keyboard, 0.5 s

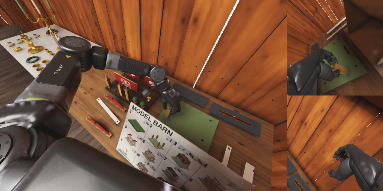R 498 135 166, 10 87 49, 18 -50 85, 40, tips 15 20 124, 21 74 125, 4 74 125, -12 75 122, -27 77 109. L 128 509 301, 0 100 2, -81 -1 58, 22, tips 13 -31 125, 22 -67 124, 3 -68 124, -10 -40 66, -21 -39 59. Base. Head 22 51. Camera 1424, -1 79 62, 100 1 0

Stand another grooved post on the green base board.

L> a12 r52 w7 q4 z16 thumb 1 8 -1 index 2 -6 2 middle 3 -5 2
